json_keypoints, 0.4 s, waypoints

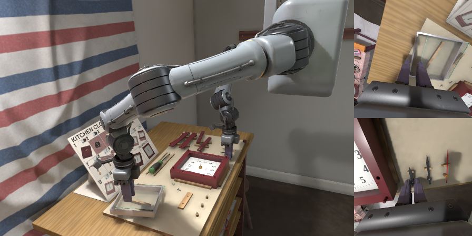R 274 -139 38, 0 0 -100, -2 -100 0, 12. L 493 361 116, 0 1 -100, 27 -96 -1, 20. Base. Camera -9 960 697, 41 -83 -37, -90 -42 -6
{"right": {"points": [273.8, -138.8, 158.4, 274.0, -122.9, 38.5, 273.4, -154.4, 38.4]}, "left": {"points": [492.6, 360.6, 236.1, 498.0, 341.8, 116.0, 487.3, 380.7, 116.2]}, "base": [0.0, 0.0, 0.000]}

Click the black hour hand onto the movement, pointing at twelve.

{"right": {"points": [280.4, -125.5, 195.9, 280.6, -115.3, 75.9, 280.2, -135.5, 75.9]}, "left": {"points": [492.5, 360.4, 236.1, 497.9, 341.7, 116.0, 487.2, 380.5, 116.2]}}
